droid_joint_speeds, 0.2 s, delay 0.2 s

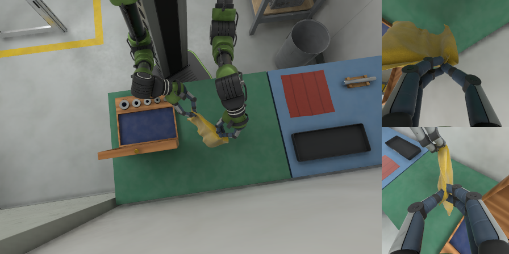R joints 22 -1 135 65 -107 68, 511 -221 278, 74 22 -63, 28 -96 1, 0, tips 0 -5 146, 12 3 147, -12 5 147. L joints -35 40 84 -23 -80 -125, 658 -166 282, 18 -34 -92, 95 30 7, 0, tips 0 0 144, 12 -12 146, -12 -8 146. Torso joints 698. Base. Camera 698 -356 1111, -16 11 -98, 55 83 0

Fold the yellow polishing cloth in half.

[-0.34, -0.13, -0.08, -0.27, 0.15, 0.08, 1.00, 0.000, 0.000, 0.000, 0.000, 0.000, 0.000, 0.000, 0.000, 0.000, 0.15, -0.30, 0.20, 0.15, 0.13, -0.02, 1.00, 0.000, 0.000, 0.000, 0.000, 0.000, 0.000, 0.000, 0.000, 0.000, 0.000, 0.000, 0.000, 0.00]
